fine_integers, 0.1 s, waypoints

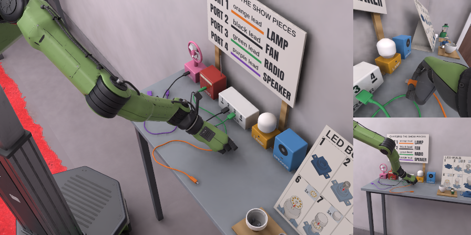R 243 -692 11, 47 -24 -85, -36 -93 6, 5, tips 19 32 107, 18 59 109, 7 45 62, -10 43 55. Base. Camera -564 -1065 1127, 55 39 -74, 50 -86 -8
24252,-69225,1068,28367,-4968,7812,505,1861,3196,10712,1802,5934,10867,660,4468,6243,-1017,4326,5538,0,0,0

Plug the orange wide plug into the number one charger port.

24297,-69245,-181,28360,-4970,7790,0,1862,4196,10162,2002,4984,10318,658,4470,6235,-1018,4328,5531,9,0,6
